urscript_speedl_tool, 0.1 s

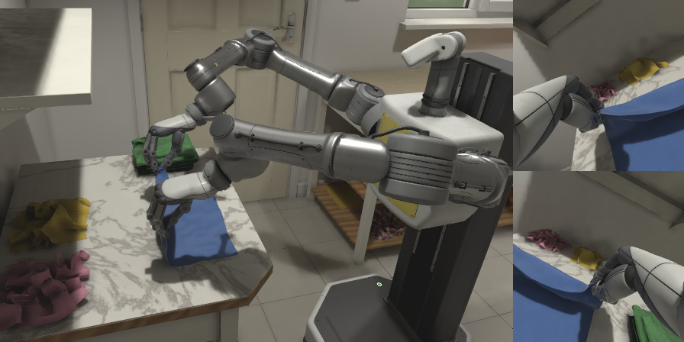R -219 552 996, -21 94 -28, -93 -28 -24, 0, tips 18 45 133, 25 59 136, 6 62 136, -11 54 132. L -164 560 761, -31 95 0, 90 29 33, 0, tips 18 -47 133, 26 -57 136, 7 -56 135, -11 -51 132. Base. Camera 1457, 2 49 87, 100 -5 0

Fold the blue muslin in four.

speedl(in_tool([0.001, -0.068, -0.017, -0.30, -0.01, 0.00]), a=5) # right
rq_move(255) # right
set_thumb([0.000, 0.000, 0.000]) # right
set_index([0.000, 0.000, 0.000]) # right
set_middle([0.000, 0.000, 0.000]) # right
set_ring([0.000, 0.000, 0.000]) # right
speedl(in_tool([0.000, 0.061, -0.007, 0.23, 0.00, -0.02]), a=5) # left
rq_move(255) # left
set_thumb([0.000, 0.000, 0.000]) # left
set_index([0.000, 0.000, 0.000]) # left
set_middle([0.000, 0.000, 0.000]) # left
set_ring([0.000, 0.000, 0.000]) # left
set_base([0.000, 0.000, 0.00])
